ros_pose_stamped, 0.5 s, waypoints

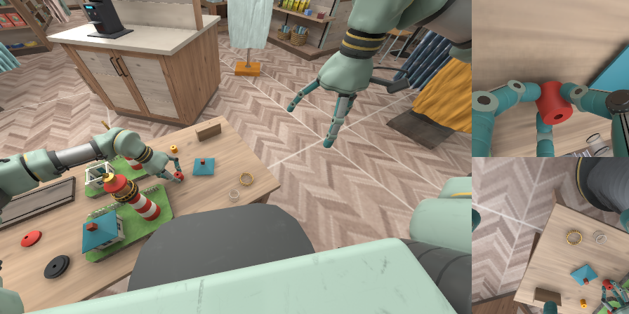R 383 -281 1082, 0 0 -100, -23 97 0, 142, tips 0 -82 147, 71 41 147, -71 41 147. L 483 176 771, -1 -40 -91, 86 -47 20, 28, tips 0 20 145, 17 -10 145, -18 -19 149. Base. Camera 100 -13 1338, 61 -10 -79, -17 -99 0
right_pose: {position: {x: 0.3828, y: -0.2808, z: 1.0819}, orientation: {x: 0.117, y: -0.993, z: 0.001, w: 0.000}}
right_gripper: {position: 0.1421}
right_thumb: {thumb_x: 0.0000, thumb_y: -0.0818, thumb_z: 0.1467}
right_index: {index_x: 0.0707, index_y: 0.0408, index_z: 0.1467}
right_middle: {middle_x: -0.0707, middle_y: 0.0408, middle_z: 0.1467}
left_pose: {position: {x: 0.4826, y: 0.1756, z: 0.7714}, orientation: {x: 0.851, y: 0.482, z: -0.106, w: 0.178}}
left_gripper: {position: 0.0275}
left_thumb: {thumb_x: 0.0000, thumb_y: 0.0195, thumb_z: 0.1450}
left_index: {index_x: 0.0165, index_y: -0.0104, index_z: 0.1453}
left_middle: {middle_x: -0.0183, middle_y: -0.0188, middle_z: 0.1492}
base: {forward: 0.0000, left: 0.0000, turn_left: 0.000}

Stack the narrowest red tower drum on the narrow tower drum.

right_pose: {position: {x: 0.3826, y: -0.2808, z: 1.0819}, orientation: {x: 0.117, y: -0.993, z: 0.002, w: 0.000}}
right_middle: {middle_x: -0.0707, middle_y: 0.0408, middle_z: 0.1468}
left_pose: {position: {x: 0.4952, y: 0.1788, z: 0.8184}, orientation: {x: 0.841, y: 0.498, z: -0.109, w: 0.180}}
left_gripper: {position: 0.0126}
left_thumb: {thumb_x: 0.0000, thumb_y: 0.0072, thumb_z: 0.1399}
left_index: {index_x: 0.0167, index_y: -0.0103, index_z: 0.1451}
left_middle: {middle_x: -0.0104, middle_y: -0.0053, middle_z: 0.1448}
base: {forward: 0.0000, left: 0.0001, turn_left: 0.001}
